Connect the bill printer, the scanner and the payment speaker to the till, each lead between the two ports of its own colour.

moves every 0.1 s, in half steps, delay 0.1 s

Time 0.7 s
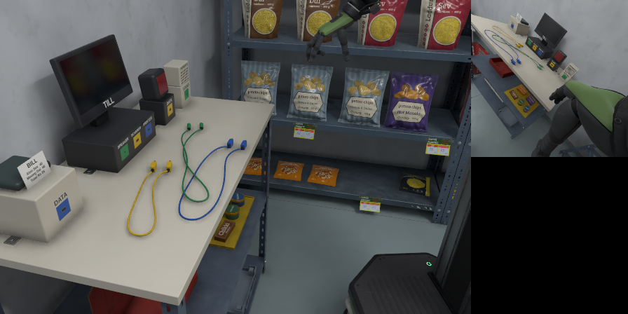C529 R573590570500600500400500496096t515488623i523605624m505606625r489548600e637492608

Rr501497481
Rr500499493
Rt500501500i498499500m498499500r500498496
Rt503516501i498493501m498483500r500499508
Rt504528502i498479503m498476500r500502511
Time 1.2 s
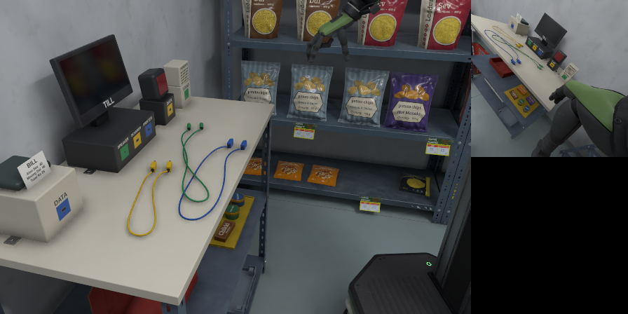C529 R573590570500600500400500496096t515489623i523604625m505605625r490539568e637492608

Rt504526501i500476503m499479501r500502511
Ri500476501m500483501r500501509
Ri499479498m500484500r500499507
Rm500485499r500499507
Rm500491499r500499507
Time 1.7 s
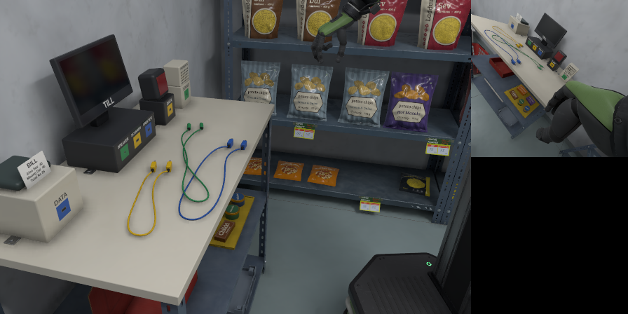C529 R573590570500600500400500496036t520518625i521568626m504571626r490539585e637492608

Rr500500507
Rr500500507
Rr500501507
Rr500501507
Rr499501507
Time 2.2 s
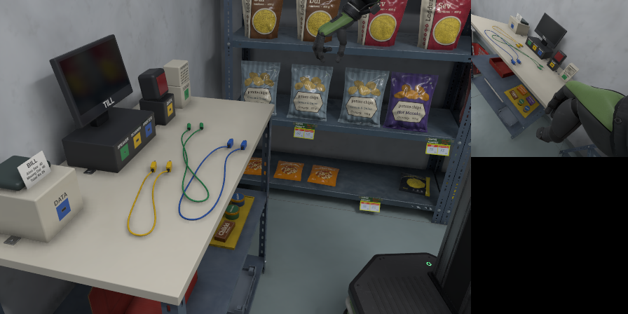C529 R573590570500600500400500496031t520519625i521565625m504565625r490539598e637492608

Rr499502507
Rr500503507 B500500503
Rr500503507 B500500512
Rr500503506 B500500525
Rr499504506 B500500537
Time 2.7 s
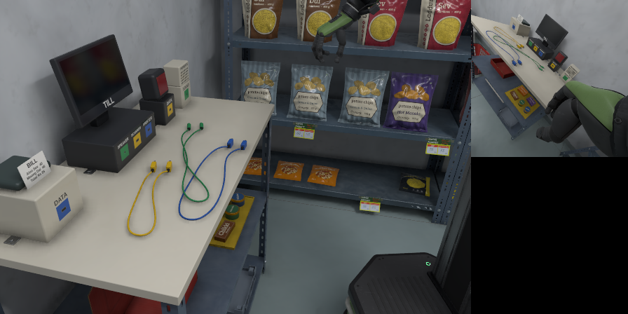C529 R571590568500600500400500494031t520519625i521565625m504565625r489543610e636492608

R498500497r499504506 B500500548
R498498497 B500500557
B500500565
B500500571
B500500575
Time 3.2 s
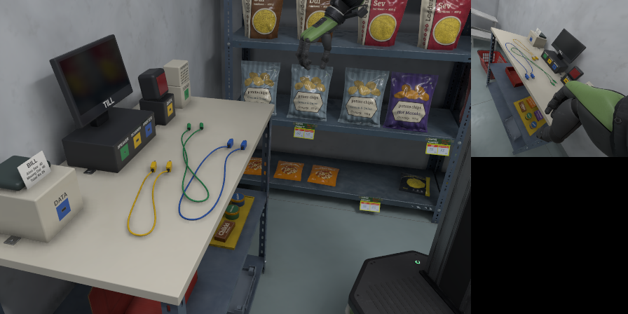C529 R556590548500600500403500474031t520519625i521565625m504565625r488548617e613491601

B500500578
B500500579
B500500578
B500500574
B500500569
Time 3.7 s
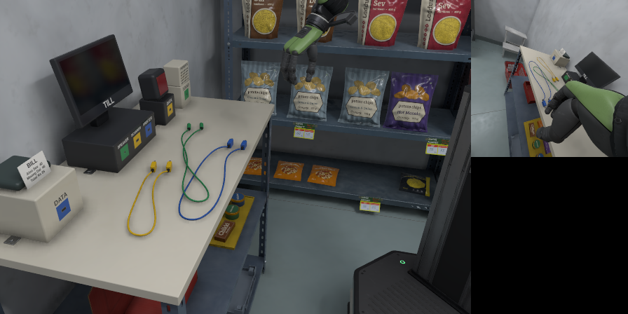C529 R541590515500600500415500447031t520519625i521565625m504565625r488548617e581491582

B500500562
B500500554
R500500500 B500500542
B500500532
R501500502 B500500520
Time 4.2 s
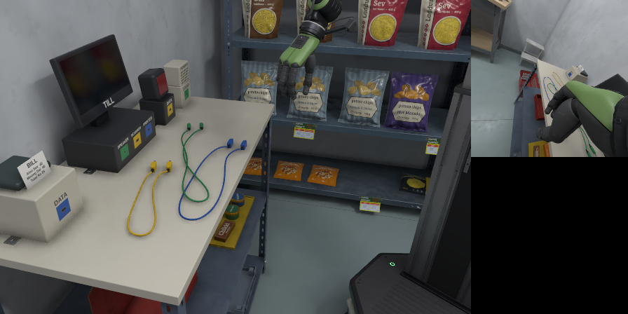C529 R537590491500600500427500431031t520519625i521565625m504565625r488548617e561491563

B501500509
R501500502 B504500501
B512500499
B521500499
B531500500
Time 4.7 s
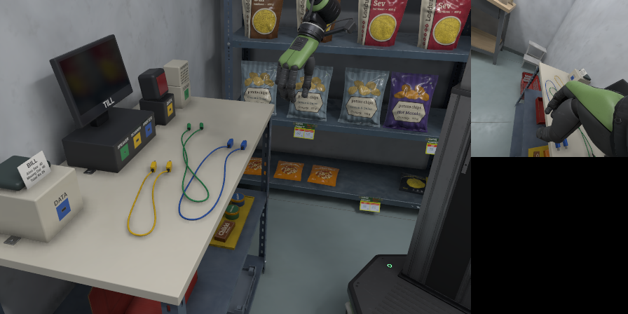C529 R535590486500600500429500430031t520519625i521565625m504565625r488548617e557492558

B539500500
B546500500
B552500501
B558500501
B563500501
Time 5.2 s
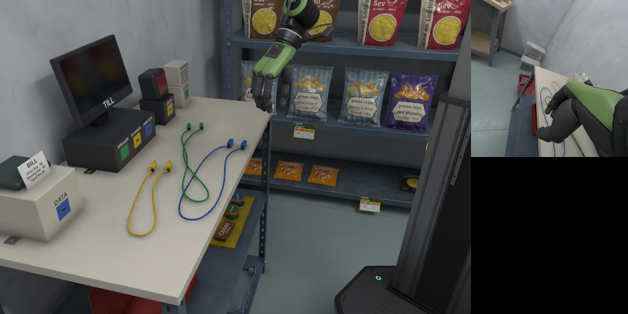C529 R518590469500600500429500430031t520519625i521565625m504565625r488548617e542492543

B567500500
B569500501
B572500501
R500500500 B572500501
B571500501
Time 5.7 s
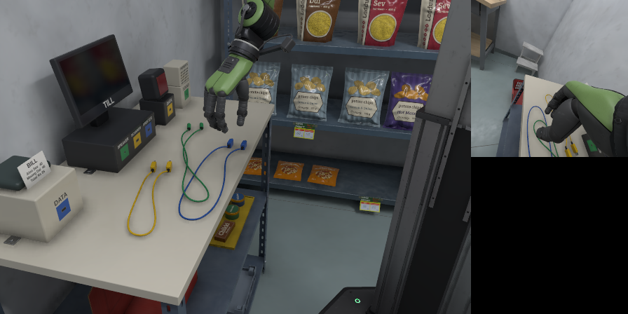C529 R492590443500600500429500429031t520519625i521565625m504565625r488548617e516491517

B568500501
B565500500
B561500500
B557500500
B550500501
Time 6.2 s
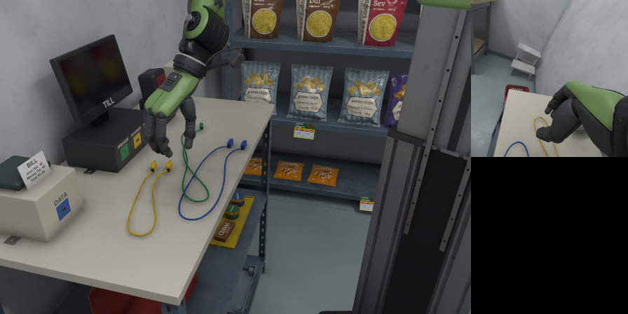C529 R467590418500600500429500429031t520519625i521565625m504565625r488548617e490491491

B543500501
B535500501
B527500500
B518500500
B509500500
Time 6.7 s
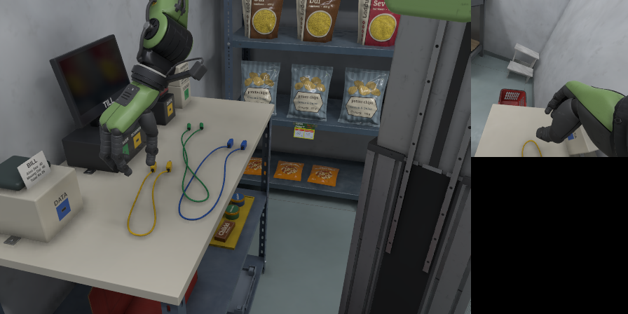C529 R452590403500600500429500429031t520519625i521565625m504565625r488548617e475491476

B503500497
B500500490
B499500479
R501500502 B500500469
B500500459
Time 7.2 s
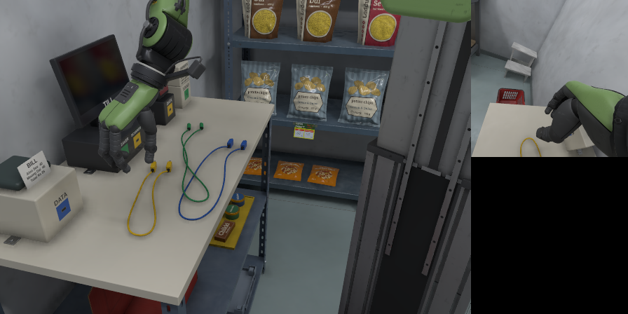C529 R452590408500600500427500432031t520519625i521565625m504565625r488548617e475491477

B500500451
B500500443
R501500502 B500500436
B500500430
B500500426
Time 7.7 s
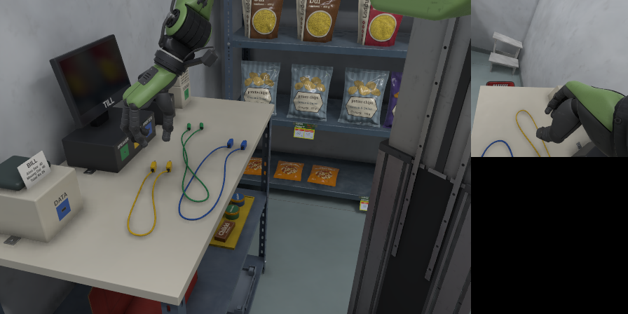C529 R457590433500600500414500448031t520519625i521565625m504565625r488548617e492492495

B500500422
B500500419
B500500417
B500500418
B500500419
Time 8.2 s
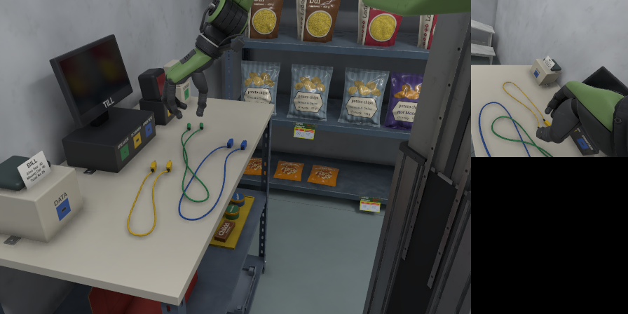C529 R472590466500600500403500475031t520519625i521565625m504565625r488548617e524492515

B500500423
B500500427
B500500432
B500500438
B500500446
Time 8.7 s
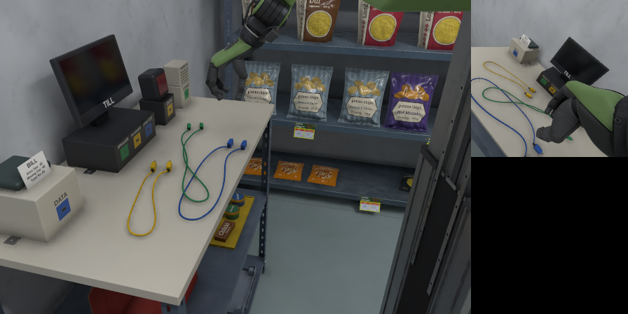C529 R495590492500600500400500503031t520519625i521565625m504565625r488548617e559492525

B500500454
B500500463
B500500472
R499498498 B500500482
B500500492
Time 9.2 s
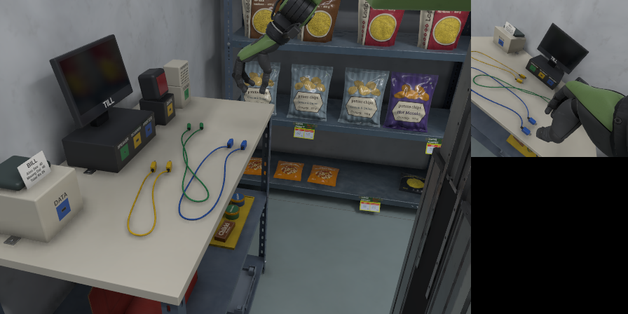C529 R509590503500600500401500517031t520519625i521565625m504565625r488548617e579492526

hold
hold
B500500500
R500508500e500510500
R500524500e500524500
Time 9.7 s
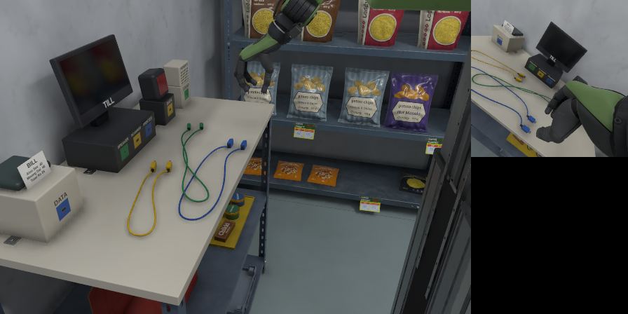C529 R510590503500600500402500518031t520519625i521565625m504565625r488548617e581492526

R500536500e500536500
R499536498e498536501
R499524498e498524501
hold
R500500500
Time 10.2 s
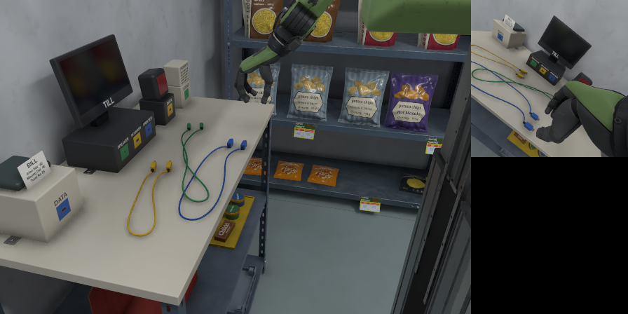C529 R510598503500600500402500518031t520519625i521565625m504565625r488548617e581499526

hold
hold
hold
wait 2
R497500509497518507500
R492502520492536513500
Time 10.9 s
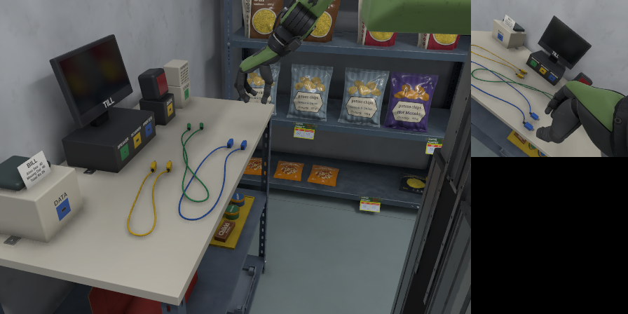C529 R510598503500600500402500518031t520519625i521565625m504565625r488548617e581499526

R490504528488548518500
R487506530487554521500
R484508530487558521500
R483510528486560519500
R481514529485560517500
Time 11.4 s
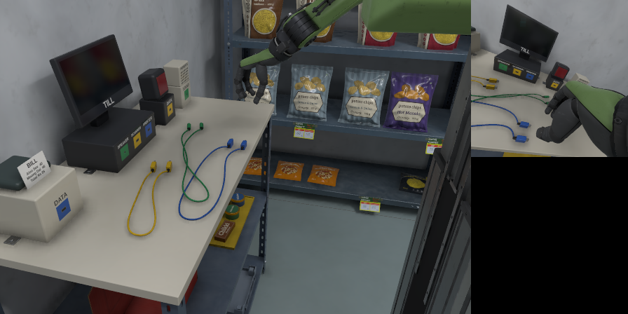C529 R506599510483598493419490558031t520519625i521565625m504565625r488548617e595516518

R478516532485560517500
R475516531484558516500
R472516530483560514500
R471516529483560511500
R470518527482560509500
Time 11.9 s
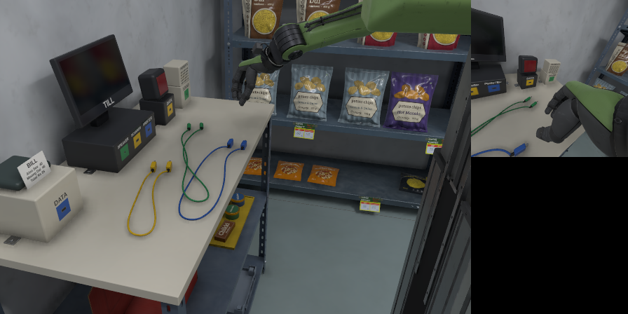C529 R500603518465593493464493593031t520519625i521565625m504565625r488548617e598540504

R472518526483560507500
R472520523481562503500
R471520522481562501500
R470520520480560499500
R471518517481558496500
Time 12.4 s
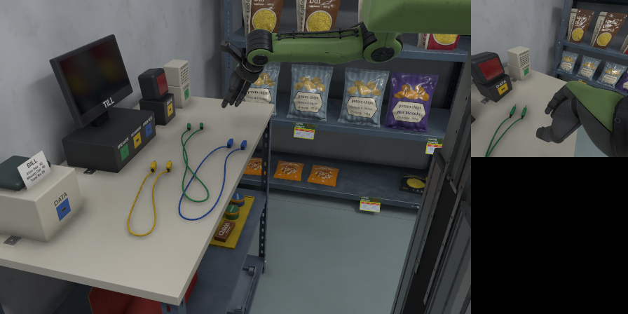C529 R492609524458591500520510598031t520519625i521565625m504565625r488548617e581559492

R473516513480558492500
R475514509481560489500
R476514507479560487500
R479512504481558486500
R481510501482558483500
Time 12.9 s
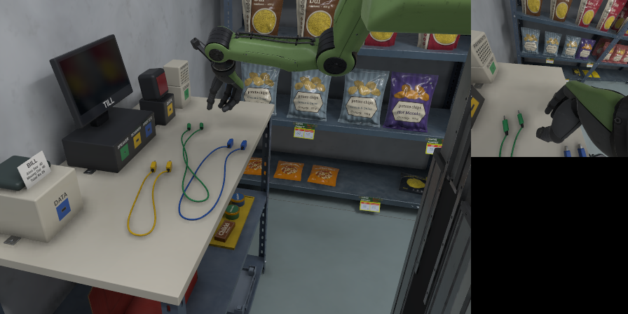C529 R485613527466594504569522569031t520519625i521565625m504565625r488548617e554563486

R484508494482558481500
R487506487484558479500
R494506480487556477500
R503504472490554473500
R511506459491552472500
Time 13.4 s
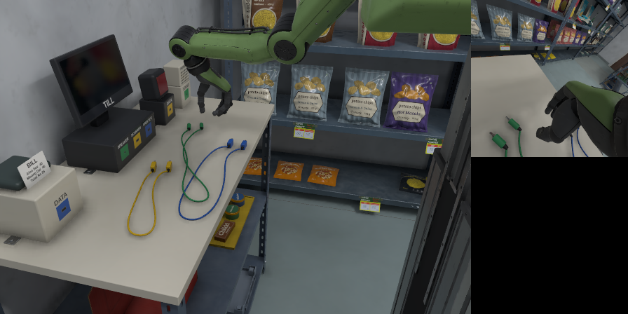C529 R481616525485599503597514521031t520519625i521565625m504565625r488548617e527554484

R519510449495548470500
R532518436498540468500
R542524426499534467500
R541526432501526473500
R532520450504518481500
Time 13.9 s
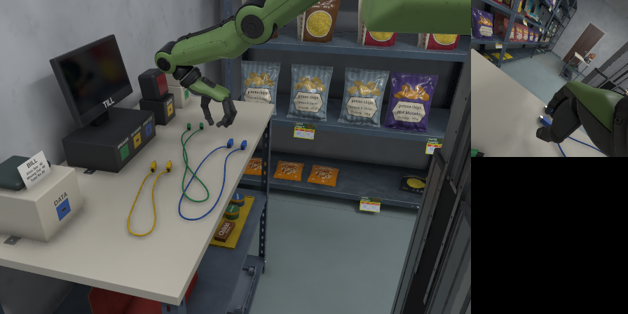C529 R489620510514599500597486479031t520519625i521565625m504565625r488548617e510542480

R519514471502508489500
R509506489
hold
hold
hold
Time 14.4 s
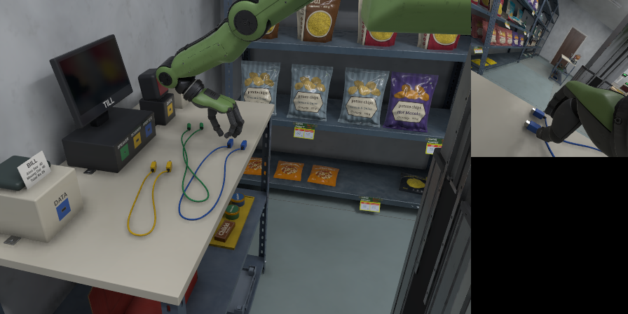C529 R494623503523597500593478472031t520519625i521565625m504565625r488548617e508541477

hold
hold
R502510513501496504500
R507520524504490509500
R509522528505486511500
R511518524506484513500
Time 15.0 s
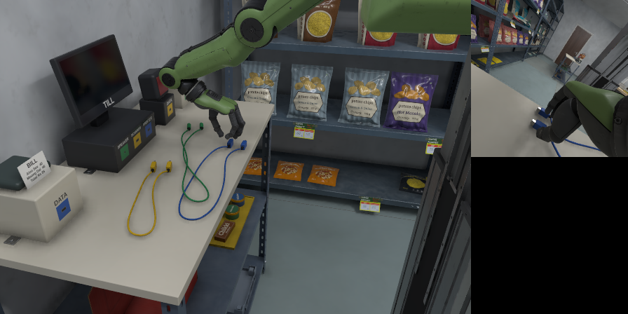C529 R494625506519598502595482476031t520519625i521565625m504565625r488548617e511544478

R513514520506484513500
R516510516505482511500
R518504512505482511500
R519504507504484509500
R512520504502490506500
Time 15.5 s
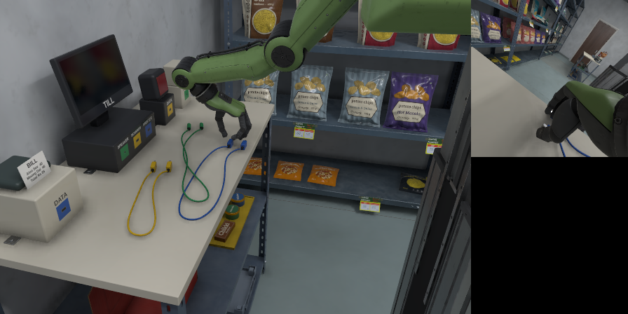C529 R498628511507599509599494490031t520519625i521565625m504565625r488548617e527558477

R504534502499498503500
R500528500
Rm500501500
R502506499500500500500t499498500
Rt497495500
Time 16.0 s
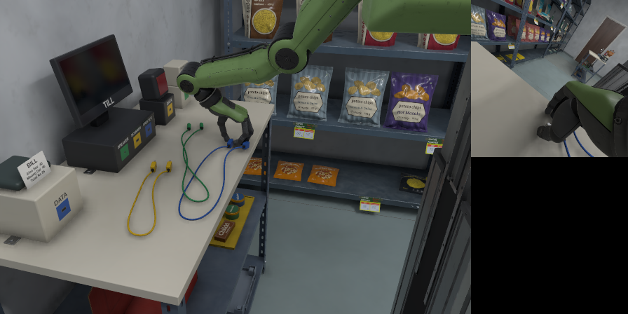C529 R498632512504600509600497493028t520522625i521565625m504565625r488548617e529559477

Rt496493499
R502500499t495491499
R500496500t493490500
Rt496495501m501500501
R499498503t503503501m500500501
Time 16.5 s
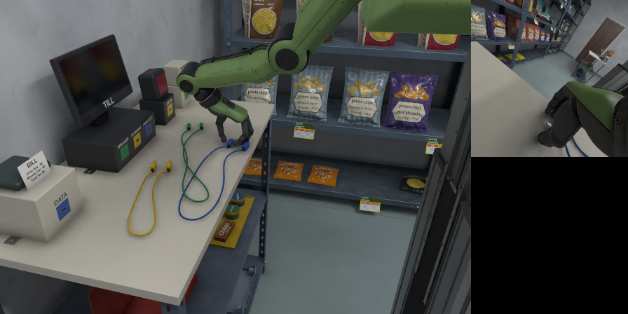C529 R498632512504600509600496493037t514513624i521565625m504565625r488548617e529559477

R497496502t506506501
R492492503t505506500m500500499
R489492502
R487492502500502500500t501502500
R487492502
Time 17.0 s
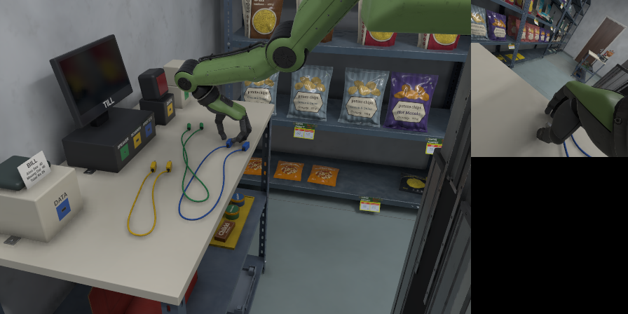C529 R496631512504600508600497492031t519518624i521565625m504565625r488548617e528558477

R487492502498502501500
R488494503
R486496504
R488500503498502501500
R487502502499504503500
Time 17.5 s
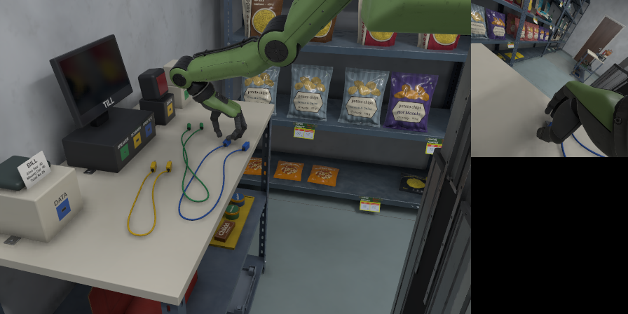C529 R493629513503600507600497491031t520519625i521565625m504565625r488548617e524555478

R489506502
R491508501499502503500
R494506502r500500499
R496504501
R500504500500502500500m499499501r500501500
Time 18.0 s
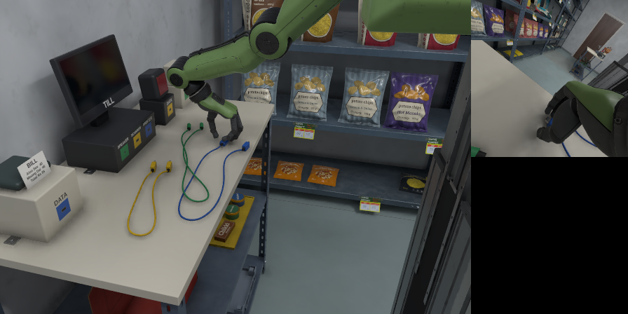C529 R490631514502600506599499489031t520519625i521565625m504565625r489547616e519551479

Rr500502501
Rm499498501r500503502
Rr499504504
Rm500498499r499505504
Rt501510500m501499499r499504504
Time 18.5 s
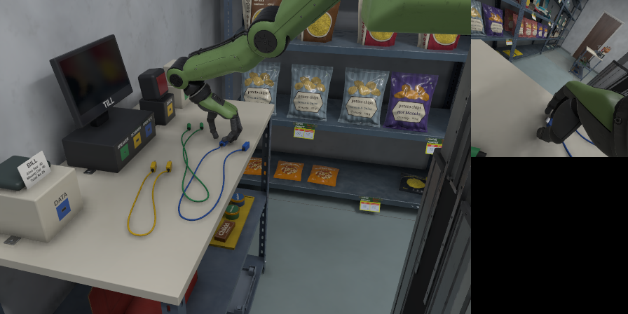C529 R490631514502600506599499488030t520519625i521565625m503565626r488548617e518550479

Rm502500498
Rm502500497r500503502
Rr500502500
Rr500501498
Rm499500501r500500497
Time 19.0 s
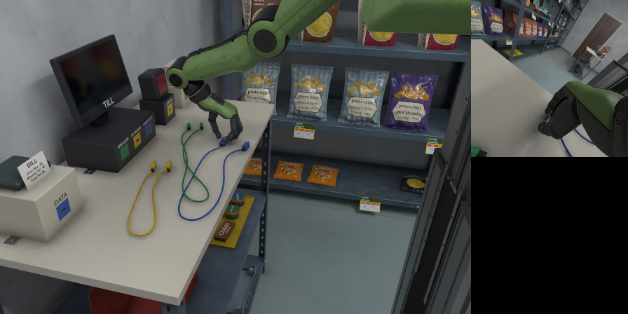C529 R490631514502600506599499488021t521529625i521565625m505565623r488549617e518550479

Rm499500502r500499497
Rm498500503r500498499
Rm499500501r500499501
Rr500500502
hold
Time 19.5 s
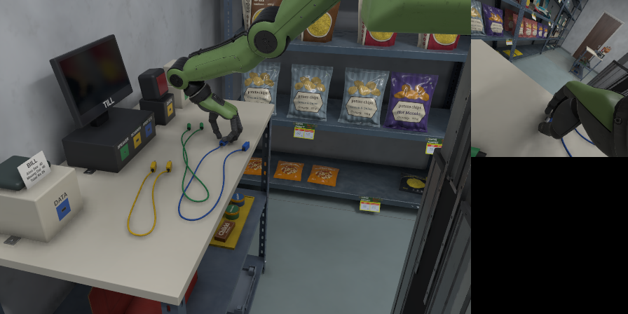C529 R490631514502600506599499488021t521529625i521565625m503565626r488547615e518550479

Rr500501502
Rr500502503
hold
R502500496
R505502489502498499500r500503501
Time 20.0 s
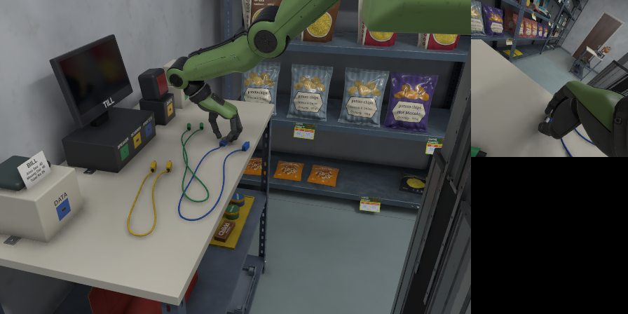C529 R490631514502600506599499488021t521529625i521565625m503565625r489548618e518550479

R505502482r500502500
R502502477r499502499
R497504478r499502498
R497506481r500499498
R497506488r500498500
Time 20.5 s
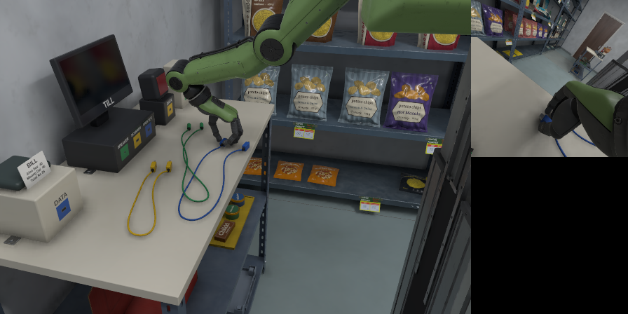C529 R491632509502600507599499489021t521529625i521565625m503565625r488550616e521554476

R497508492500502500500
R498506494r500499501
Rm501500500
Rt498501500
Rt496501500
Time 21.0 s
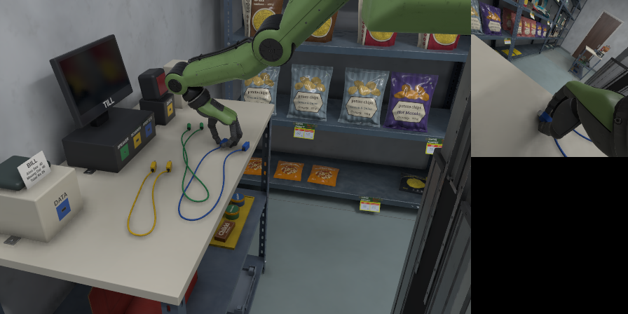C529 R490632507502600507599499488020t521529625i521565625m504565625r488548617e520554475

Rt495501500m500500501
Rt495501500
Rt495500500
Rt496500499m499500501
Rm499501500
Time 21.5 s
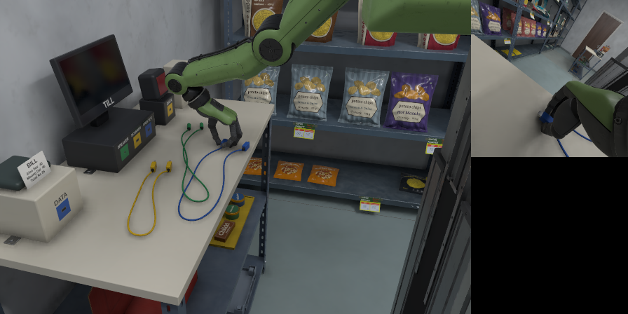C529 R490632507502600507599499488019t515530625i521565625m504564625r488548617e520554475

hold
Rt502505500i503495500m502496500r502487476
Rt502504501r502492450
Rt502500501i502500500r501498456
Rt501502500i500499500m501500500
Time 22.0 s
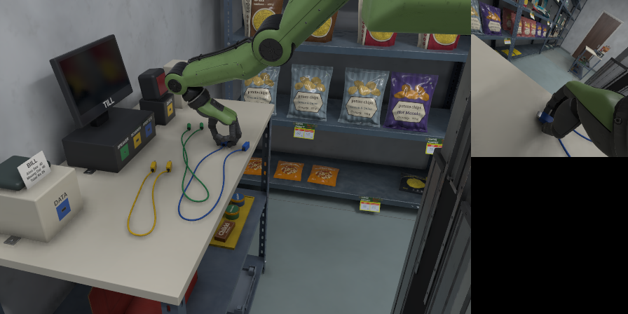C529 R490632507502600507599499488016t514531625i524563626m506562625r490536576e520554475

Rt501512496i499492498m500496498
Rt503524492i498486496m500490496r500500497
Rt504532486i498483493m499486493r500500497
Rr500500497
Ri497484494m499486494r500500497
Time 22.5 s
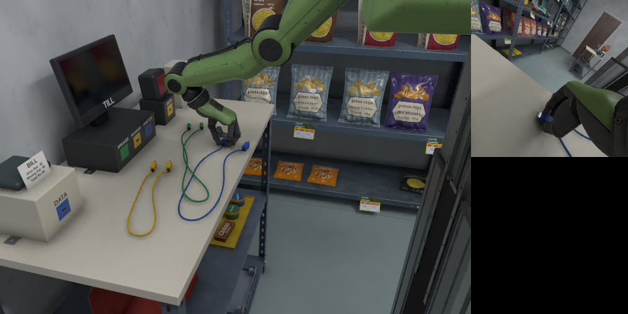C529 R490632507502600507599499488012t514533624i524560625m506560624r490540563e520554475

Rt505531486r500500497
Rr500500497
hold
Rr500501497
R503498501
R503492501500498500500
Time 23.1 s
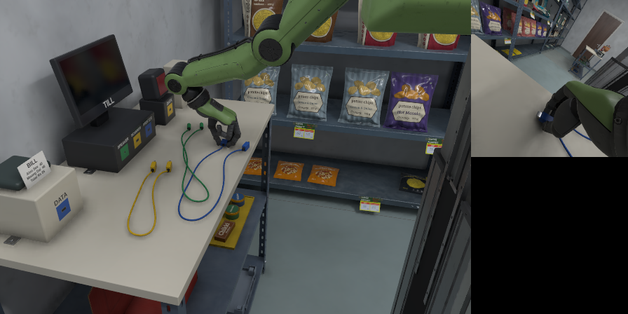C529 R490632507502600507599499488012t514534624i523561625m505560625r490540559e520554475

R502478499501498497500r500501499
R500462500499500496500
R492456510504502499500
R478462532509502511500r500501499
R469466554516498521500
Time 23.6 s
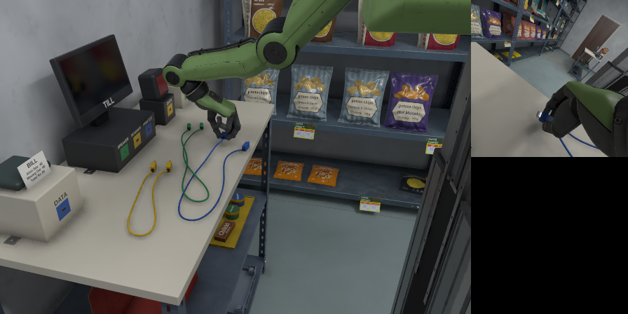C529 R489626508503600508599498488012t514534624i523561626m505561625r490542557e523556476

R465460574522494529500
R482460577524488529500
R512470569523476523500
R546486551522466514500
R579498532517460503500
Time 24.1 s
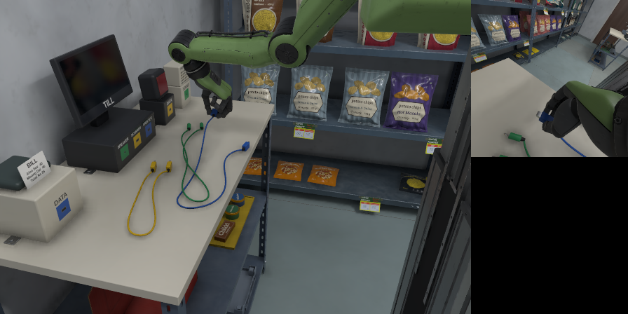C529 R483616526480595525598521499012t514534624i523561626m505561625r490543556e533558483

R597508512511464491500
R604512498504474481500
R600514489499486474500
R594516486496494472500
R581514485495498474500
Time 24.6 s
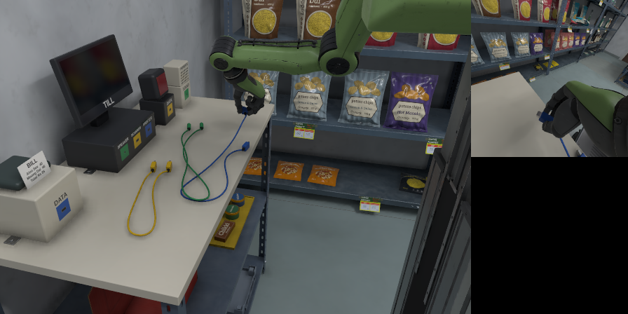C529 R508618529481595526596511527012t514534624i523561626m505561625r490543556e560563486

R563510487497500481500
R542506491498500487500
R519502497497500492500
hold
hold
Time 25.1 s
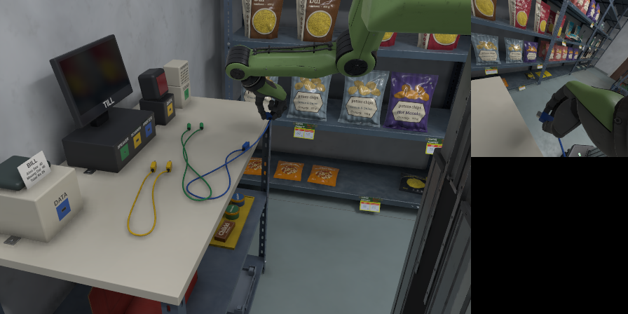C529 R523620527496597523596497529012t514534624i523561626m505561625r490543556e568564486

hold
B500500502
B500500507
B500500516
B500500526
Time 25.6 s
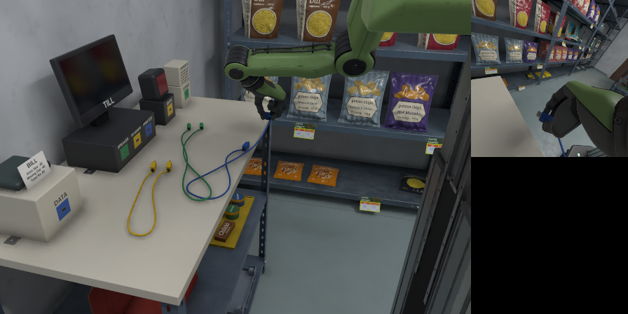C529 R522620526496597523596497529012t514534624i523561626m505561625r490543556e567564486

B500500535
R499498498 B500500543
R499498498 B500500551
B500500558
R499500498 B500500564
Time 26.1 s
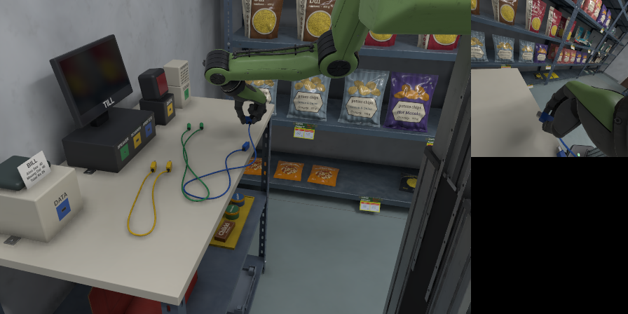C529 R505620518493597522591497542012t514534624i523561626m505561625r490543556e555564484

B500500569
B500500574
B500500578
B500500580
B500500583
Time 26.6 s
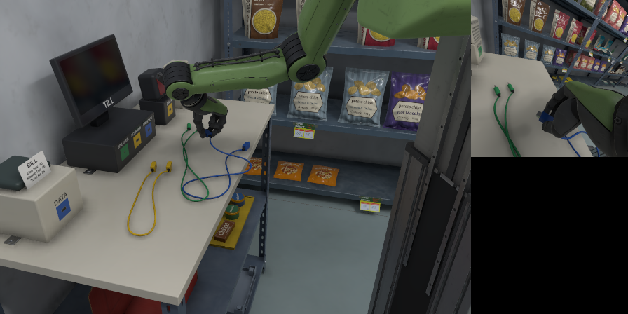C529 R476620495488597520577497564012t514534624i523561626m505561625r490543556e534564475

B500500583
B500500584
B500500582
B500500580
B500500576
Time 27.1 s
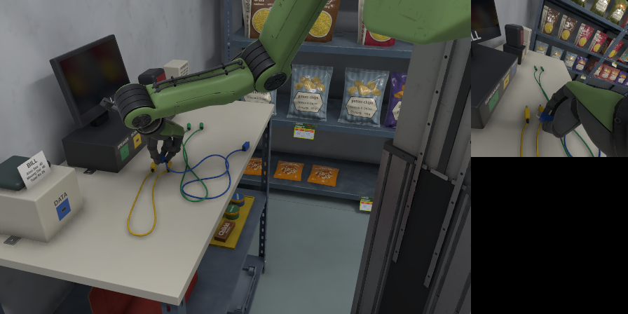C529 R451620460482597515554497584012t514534624i523561626m505561625r490543556e512564459

B500500572
B500500567
B500500561
B500500554
B500500546
